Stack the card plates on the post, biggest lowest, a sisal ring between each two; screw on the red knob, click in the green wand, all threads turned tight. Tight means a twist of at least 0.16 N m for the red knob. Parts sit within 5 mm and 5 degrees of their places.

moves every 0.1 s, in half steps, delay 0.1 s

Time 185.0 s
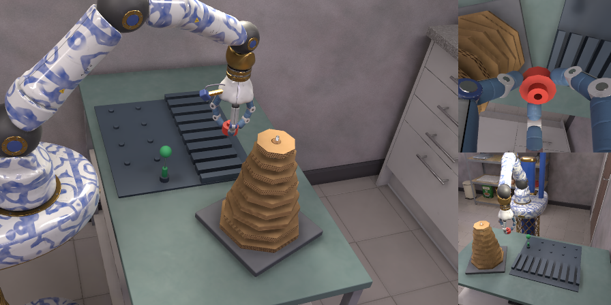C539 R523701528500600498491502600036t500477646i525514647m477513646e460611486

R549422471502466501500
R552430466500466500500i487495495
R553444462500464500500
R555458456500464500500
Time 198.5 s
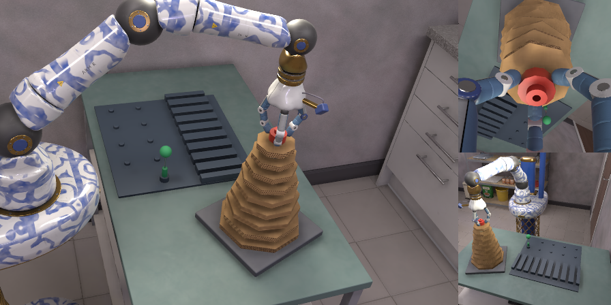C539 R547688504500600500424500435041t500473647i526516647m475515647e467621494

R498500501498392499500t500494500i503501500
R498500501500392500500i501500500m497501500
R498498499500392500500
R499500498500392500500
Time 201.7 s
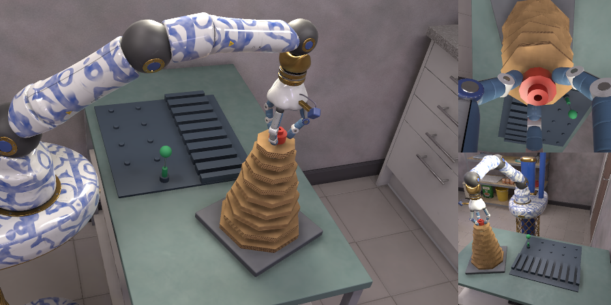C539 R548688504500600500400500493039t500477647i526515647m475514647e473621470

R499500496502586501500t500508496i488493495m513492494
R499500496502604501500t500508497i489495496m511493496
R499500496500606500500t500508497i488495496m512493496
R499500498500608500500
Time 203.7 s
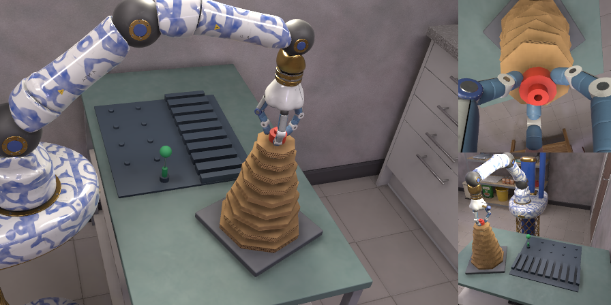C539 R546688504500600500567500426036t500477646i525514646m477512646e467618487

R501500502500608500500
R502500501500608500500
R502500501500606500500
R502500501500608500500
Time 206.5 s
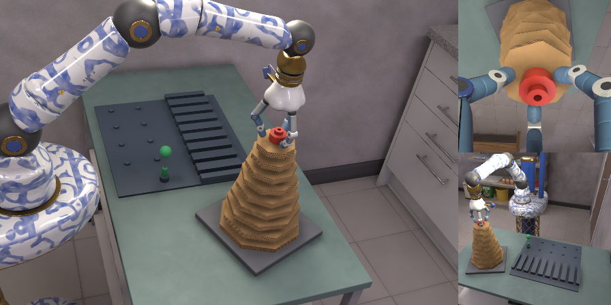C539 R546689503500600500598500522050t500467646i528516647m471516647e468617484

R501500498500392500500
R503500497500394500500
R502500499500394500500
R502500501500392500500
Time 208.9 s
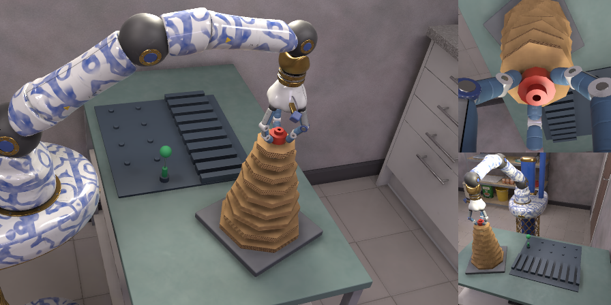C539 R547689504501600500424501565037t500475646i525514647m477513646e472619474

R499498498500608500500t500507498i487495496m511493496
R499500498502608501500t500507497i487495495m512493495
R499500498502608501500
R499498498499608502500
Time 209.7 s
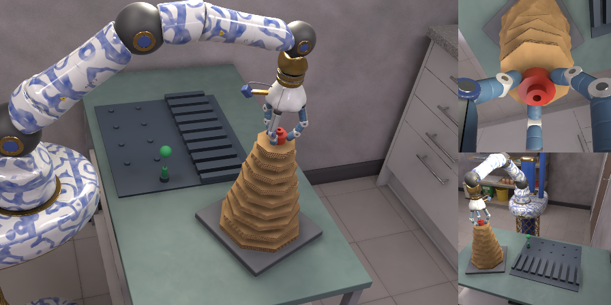C539 R547689503500600500564500577037t500475646i525514647m478513646e469618480

R498498499500606500500
R498498501502608501500
R499500502501608502500
R499500502499608502500e496506526
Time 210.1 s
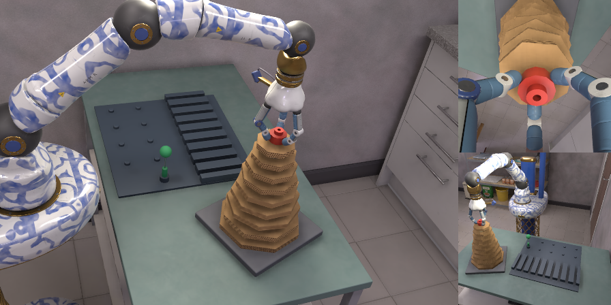C539 R546689503500600500600500506037t500475646i525514647m478513646e468618484

R499498502500606500500
R499498502500606500500
R499500502502608501500i486496496
R499498502500608500500
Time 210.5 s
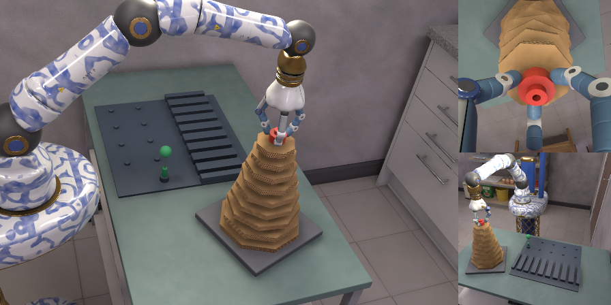C539 R546689503500600500564500423037t500475646i525514647m478512646e467619489

R502498501500606500500
R502500501500606500500
R502500501500608500500
R502500501500608500500
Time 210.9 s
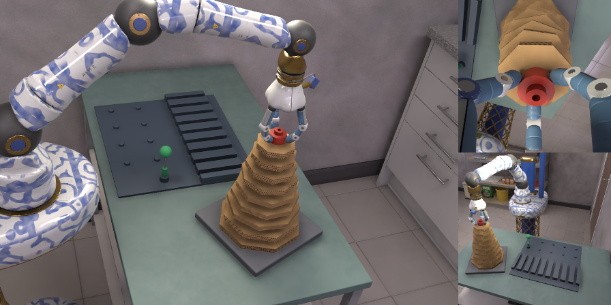C539 R547689504500600500498500400037t500475646i524514647m477512646e467620493

R502498501501608498500
R502498501500608500500
R502500499500608500500
R502500499500606500500
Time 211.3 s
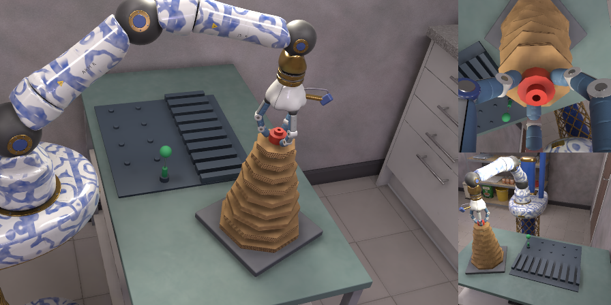C539 R547689504500600499425500434037t500475646i524514647m477512646e466622496

R502500499500606500500
R501500498500586500500t500504499i493498498m506497498e501512519
R501500498500548500500t500499500i500499500m500499500e498514520
R500500500500494500500t500499500i501500500m499500500
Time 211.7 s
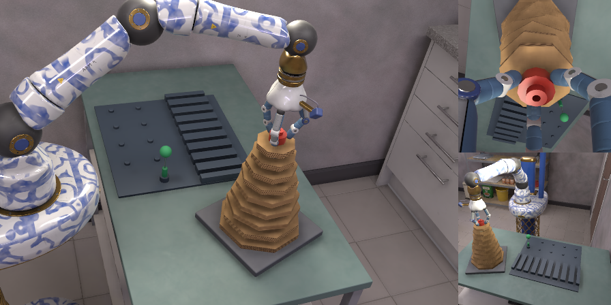C539 R547689503500600500401500489038t500474646i525515647m476513647e466624500

R500500500500438500500t500498500i501501500m499501500
R500500500500404500500t500498500i502501500m499502500
R500500500500394500500t500497500i502501500m499502500
R498498501501394498500t500497500i503502500m497502500
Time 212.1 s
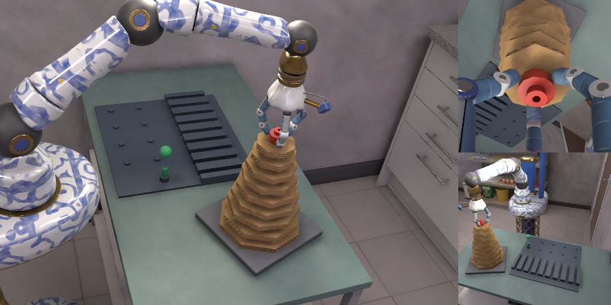C539 R547689504500600500426500433043t500472646i526516647m474514647e467623498

R498498501501394498500e496490493
R496500499500394500500t500498500
R498500501500394500500t500498500i501500499
R498498499500394500500m500501500
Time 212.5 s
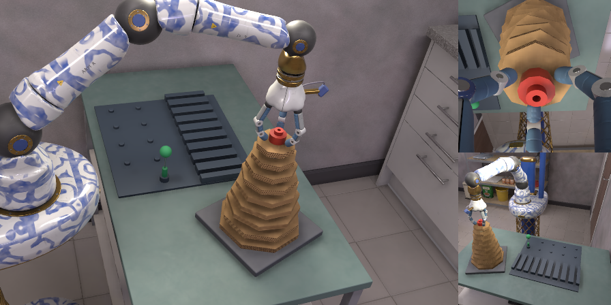C539 R547689504500600500508500400049t500469646i529517647m472515647e466621495

R497500497498394499500i500499500
R499500498498394499500t500504501i496497500m505498500
R499498498500394500500
R499498498500418500500t500504500i495497500m505497500
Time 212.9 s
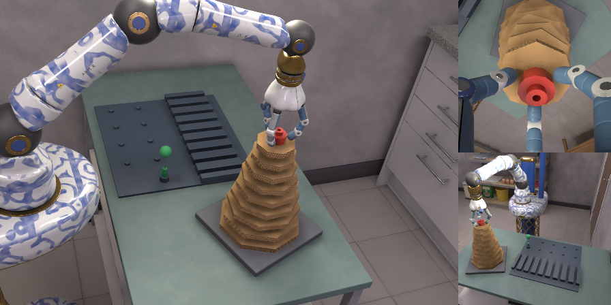C539 R546689503500600500571499430043t500471647i526515647m475514647e466619491

R500500500500462500500t500506500i496498500m505497500
Ri499500500m505497500
Rt500505500i501500500m501500500
Rt500503498i495496498m506497497
R500500500500520500500t500506497i489493496m511494495
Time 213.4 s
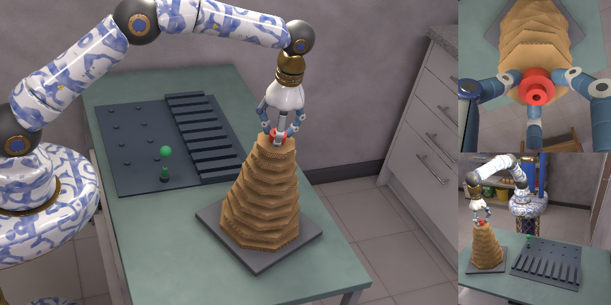C539 R546689503500600500582499443038t500475647i525515647m476513648e466619490

R500500500500554500500t500508496i487492495m513493494
R499500502502578501500
R499500502502586501500i487494495m512493495
R499500502500576500500t500509496i485493494m514491494
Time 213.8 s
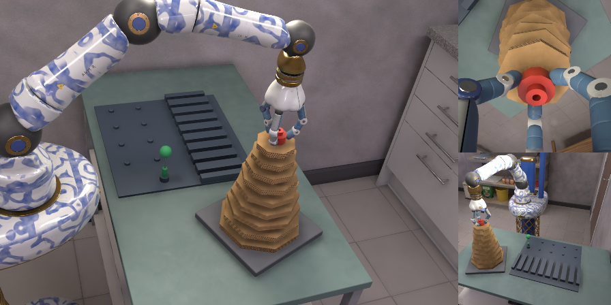C539 R546689503500600500550500413036t500476646i524513647m478513647e466620492

R499500502500556500500t500511496i483492493m515490493
R500498500500542500500t500509496i485493494m513491494
R500498500500538500500t500510496i484492493m515490493
R500500500500538500500t500507497i487495495m511493495
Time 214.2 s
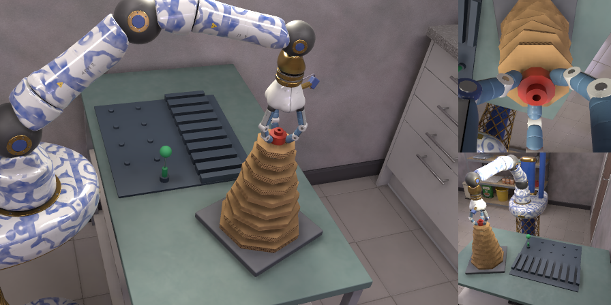C539 R546689504500600500510500401035t500476646i524514646m478513647e466620494

R500500500500536500500
R499498502500536500500t500508497
R499498502500538500500
R500500500500538500500
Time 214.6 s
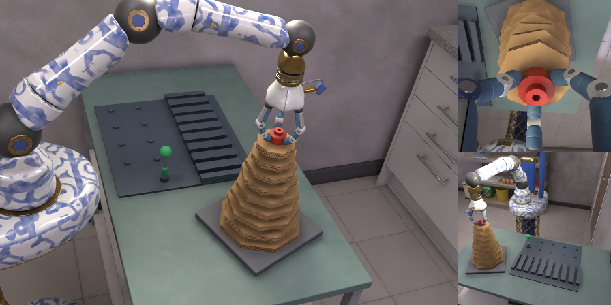C539 R547689504501600500481500402036t500475646i524514646m478513647e466621496

R500500500500538500500t500509497i486494495m513492495
R500498500502538501500t500508497i487495495m512492495
R500498500502538501500t500510496i484495494m513491494
R500500500500532500500t500511496i482495493m514489493
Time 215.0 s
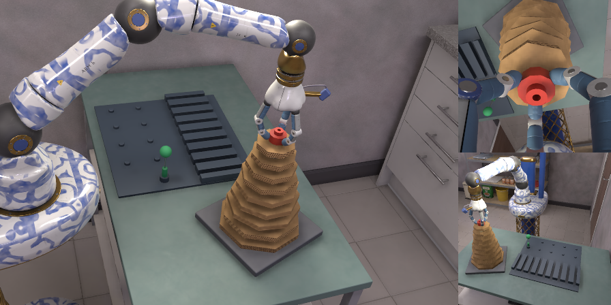C539 R547689504500600500454500411035t500476646i525513646m479514647e466622497

R500500500500522500500i481495493m514488493
R500498500500516500500
R500500500500496500500i481496493m513487493
hold
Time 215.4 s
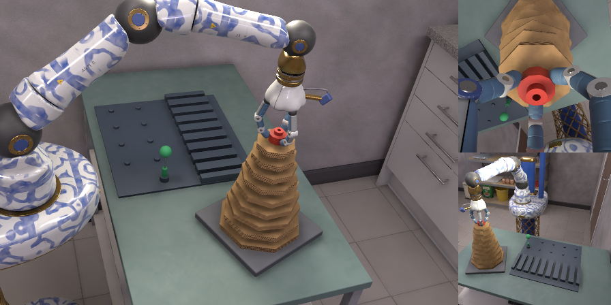C539 R547689504500600500442500419035t500476646i525513646m479514646e466622497

hold
hold
hold
R500500500500508500500t500513495i479494492m516487492
R500500500500514500500t500514494i477493491m517486491
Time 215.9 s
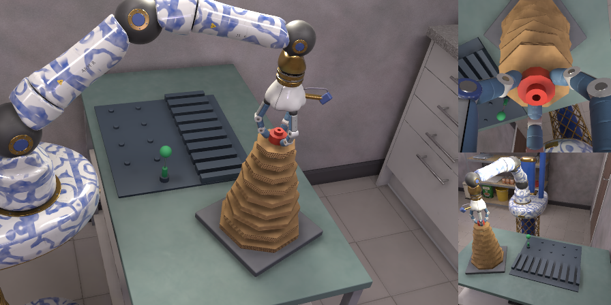C539 R547689504500600500445500417035t500476646i524513646m479513646e466622497

R500500500500512500500i477494490m517485490
Ri476494490
hold
hold
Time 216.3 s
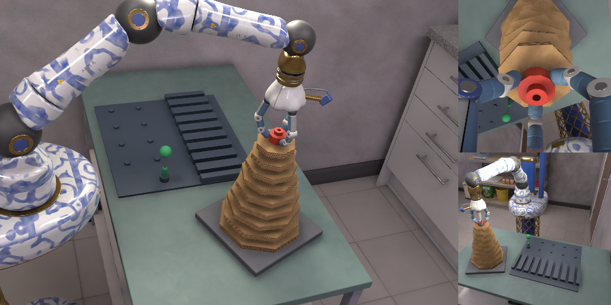C539 R547689504500600500440500420035t500476646i524513646m479513646e466622497

R500498500500496500500t500507497i488497496m509492496
R500496500500492500500t500501500i499500500m501500500
Rt500499500i501500500m499501500
R500492500t500499500i501500500m499501500
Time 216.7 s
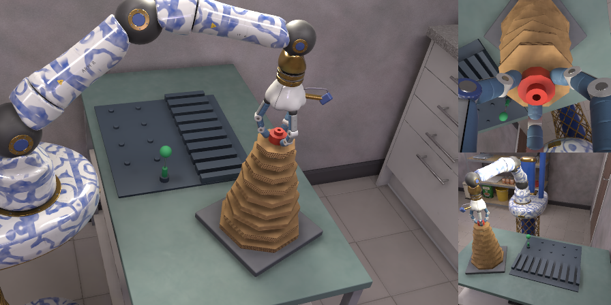C539 R547689504500600500443500418038t500475647i526514647m477514647e466622497

R498474499t500498500i501501500m499501500
R498454501500500500500t500497500i502501500m498501500
R488444507500494500500t500491500i507504500m493504500
R473444513500488500500t500498500i501501500m498500500
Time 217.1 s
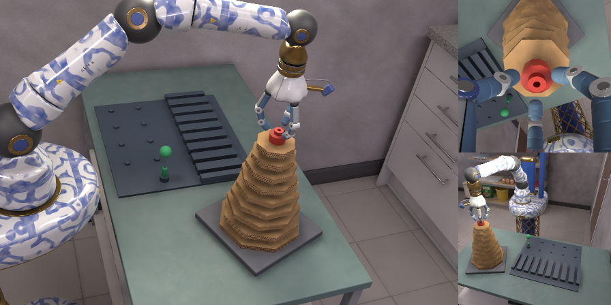C539 R546680504501600500444500417045t500470647i528515647m475516647e465620496

R448458528500484500500t500498500m498500500
R425478542499484502500
R417502548499488502500
R417524548500492500500
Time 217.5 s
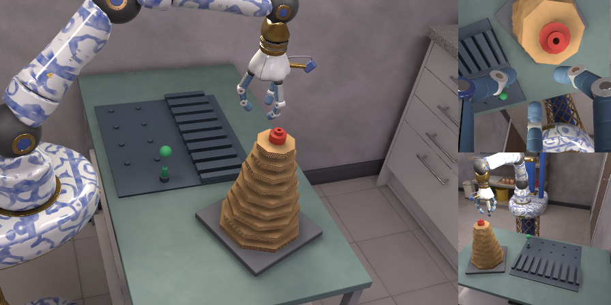C539 R531675512501600500454500411047t500468647i528516647m473516647e451610498

R420540545500492500500
R423550541499494502500
R429558541499496502500
R432562540
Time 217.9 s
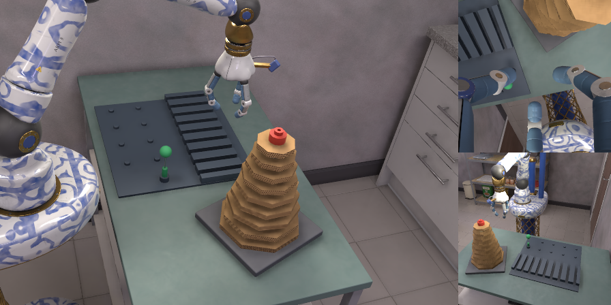C539 R512688522501600500458500409047t500468647i528516647m473516647e438603499

R434566539499498502500
R437568535500498500500
R440570534500498500500
R440572534
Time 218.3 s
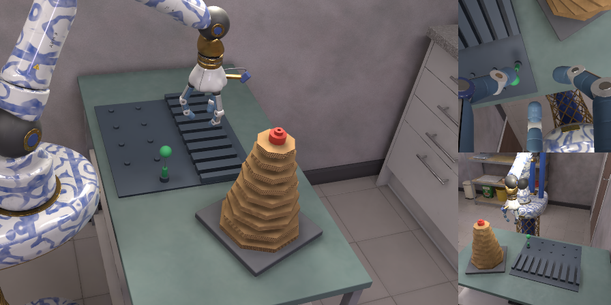C539 R499701529501600499459500409047t500468647i528516647m473516647e432602502

R442574533500498500500
R445576531
R443576531502498501500
R445572531502496501500
